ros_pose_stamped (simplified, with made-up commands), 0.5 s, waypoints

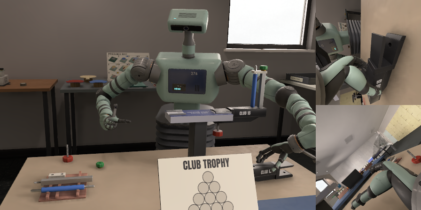R 411 -265 134, 47 87 13, 87 -48 9, 81, tips 13 -10 103, 18 89 104, 3 90 105. L 565 315 50, 30 -61 -73, 90 44 0, 58, tips 13 -4 105, 18 -74 105, 4 -74 105. Base. Camera 1632 58 498, -97 -13 -22, -14 99 2
right_pose: {position: {x: 0.4111, y: -0.2654, z: 0.1340}, orientation: {x: -0.551, y: -0.363, z: -0.662, w: 0.356}}
right_gripper: {position: 0.0806}
right_thumb: {thumb_x: 0.0126, thumb_y: -0.0103, thumb_z: 0.1033}
right_index: {index_x: 0.0178, index_y: 0.0890, index_z: 0.1043}
right_middle: {middle_x: 0.0034, middle_y: 0.0896, middle_z: 0.1053}
left_pose: {position: {x: 0.5647, y: 0.3148, z: 0.0505}, orientation: {x: 0.492, y: 0.790, z: -0.194, w: 0.310}}
left_gripper: {position: 0.0577}
left_thumb: {thumb_x: 0.0129, thumb_y: -0.0035, thumb_z: 0.1049}
left_index: {index_x: 0.0177, index_y: -0.0741, index_z: 0.1054}
left_middle: {middle_x: 0.0036, middle_y: -0.0736, middle_z: 0.1053}
base: {forward: 0.0000, left: 0.0000, turn_left: 0.000}

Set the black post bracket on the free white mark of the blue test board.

right_pose: {position: {x: 0.4108, y: -0.2651, z: 0.1341}, orientation: {x: -0.551, y: -0.364, z: -0.661, w: 0.357}}
left_pose: {position: {x: 0.5663, y: 0.3111, z: 0.0390}, orientation: {x: 0.492, y: 0.790, z: -0.193, w: 0.309}}
left_gripper: {position: 0.0446}
left_thumb: {thumb_x: 0.0129, thumb_y: -0.0080, thumb_z: 0.1049}
left_index: {index_x: 0.0177, index_y: -0.0650, index_z: 0.1054}
left_middle: {middle_x: 0.0036, middle_y: -0.0653, middle_z: 0.1053}
